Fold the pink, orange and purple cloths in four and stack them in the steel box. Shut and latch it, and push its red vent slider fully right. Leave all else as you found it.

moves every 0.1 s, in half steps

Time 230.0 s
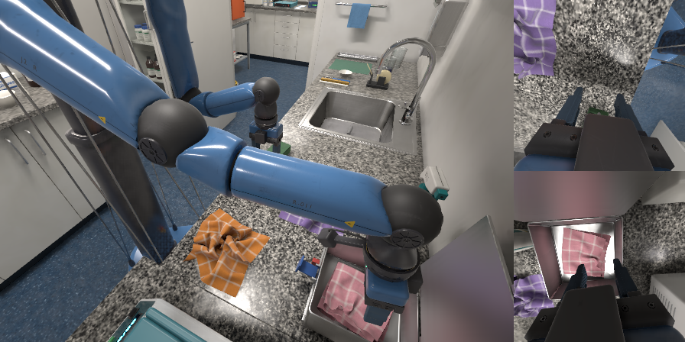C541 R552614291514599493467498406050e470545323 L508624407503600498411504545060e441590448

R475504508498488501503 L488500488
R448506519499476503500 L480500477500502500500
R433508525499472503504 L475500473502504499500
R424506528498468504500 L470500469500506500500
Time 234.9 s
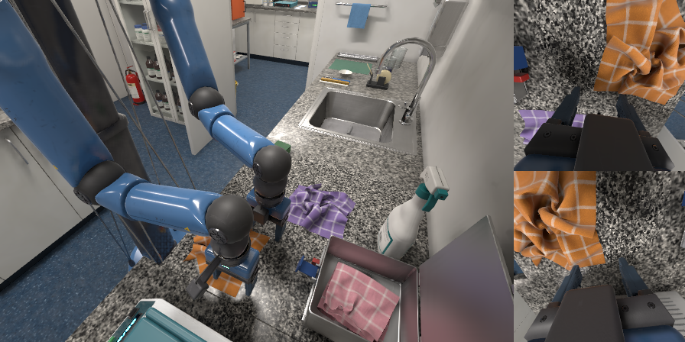C541 R487635308497600501591503458068e417587340 L506635342497600501414497551061e464575408

R500544500 L500544500500498500500
R500542500 L500540500
R500530500 L500530500
R498518501 L500518500
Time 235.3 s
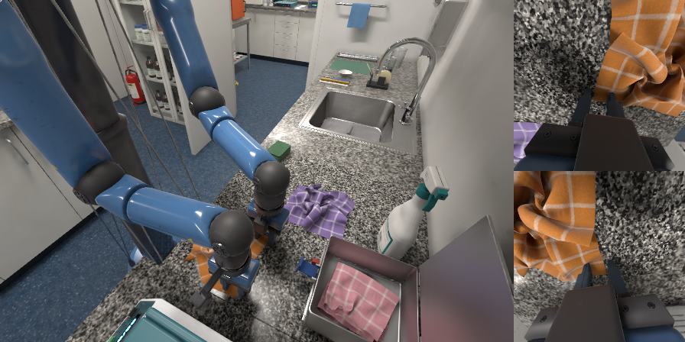C541 R487644308497600502591504458030e417588341 L506644342497600502414496551030e464575407

R500508500
L498506501
hold
hold
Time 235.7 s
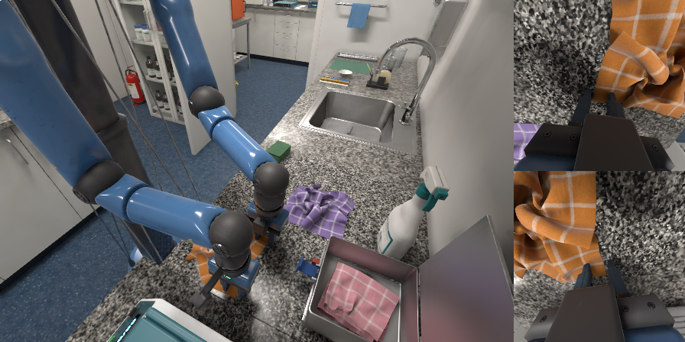C541 R488644308497600501591503458030e417587341 L506644342497600501414497551030e465575407

R498506501499500498496 L498506501500500500496
R497506502499500498487 L497506502499500498487
R494506501499500498500 L495506503
R494506501501500497484 L493506504500500500479
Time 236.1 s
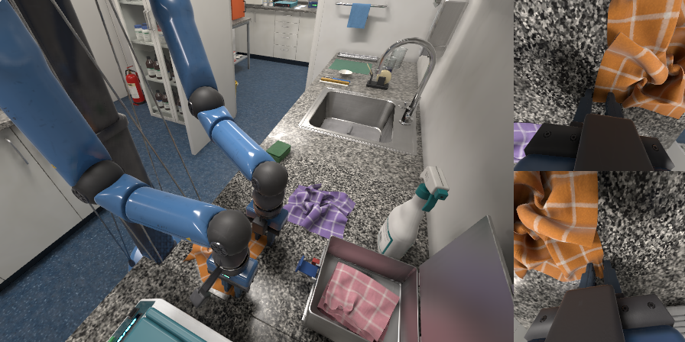C541 R487644309498600500591502458017e416588341 L505644342498600501414498551020e464575408

R496506500 L495506503
R497506502500500500495 L497506502500500500495
R495506503 L496506505
R495506503 L494506506
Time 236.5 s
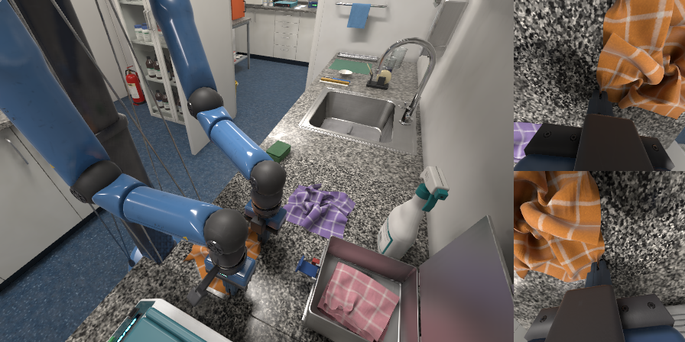C541 R486644309499600500591501458003e414588342 L505644342498600501414498551003e463576409

hold
hold
R496506500 L497506502502500499490
hold
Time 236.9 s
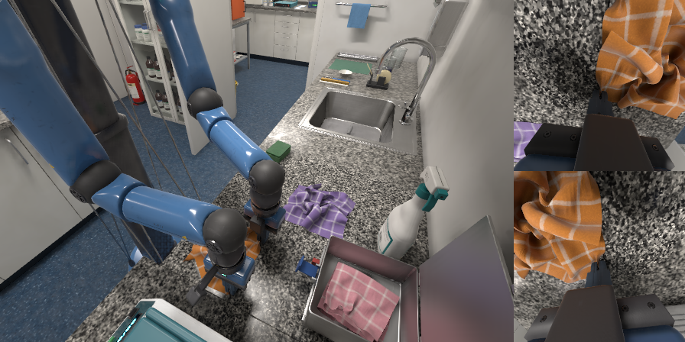C541 R486644309499600500591501458003e414588342 L504644343499600501414499550002e463577409

hold
R498502501 L497502502
R498488501501500502500 L497488502
R498472501 L498472501
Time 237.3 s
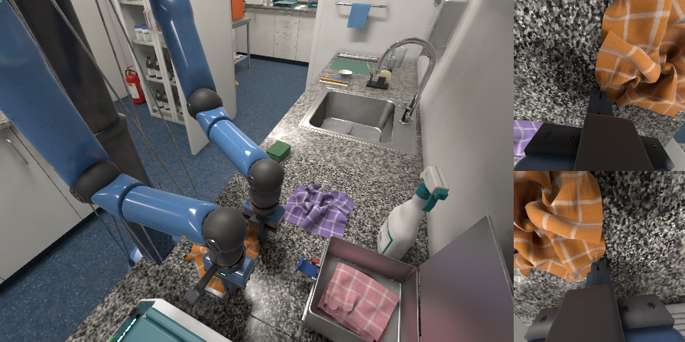C541 R485642309498600501591502458003e414588342 L504642343499600501414498550002e462577410

R500464500 L500464500
R500466500501500502500 L498468501501500502500
R500480500 L498482501
L500494500
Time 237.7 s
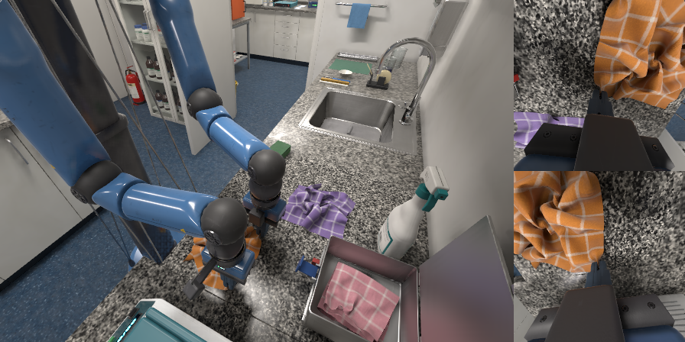C541 R485636309498600501591503458003e415588342 L504637343498600502414497550002e462577410

hold
hold
R508464509499502498500 L515464521
R516428519498502497500 L529428546498498497500
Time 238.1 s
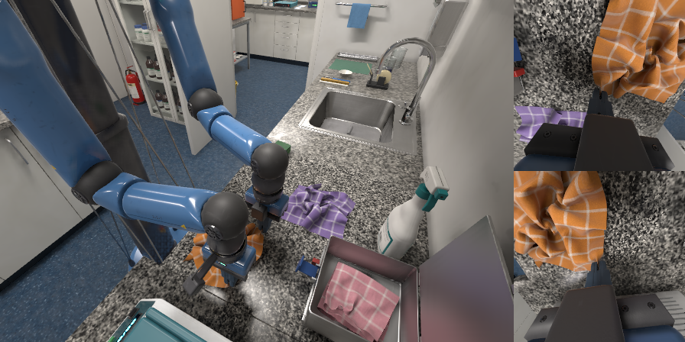C541 R487631310498600501591502458003e415588342 L506631346499600501414498550002e462577411

R520414523495502487500 L533416557493496488500
R520414523490504478500 L533416557488496479500
R520416523488504475500 L533416557488494475500
R519416521488504475500 L532416555488494475500
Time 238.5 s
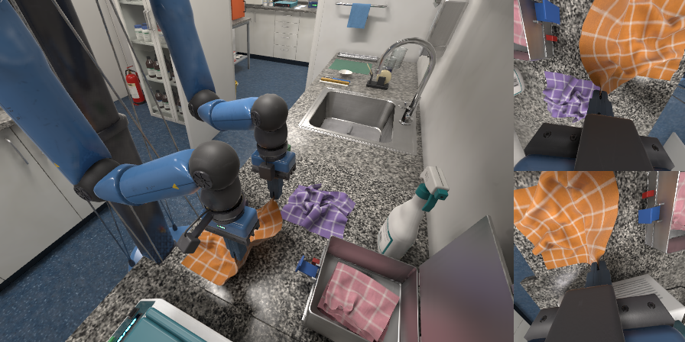C541 R491612315514599493588484456003e415588343 L514613358514599492413516546002e460582420

R519418521488502475500 L531418554488496475500
R521422527489502474500 L531420554489498474500
R520424535488500475500 L529422555489498474500
R521426541488500475500 L528424556488498475500
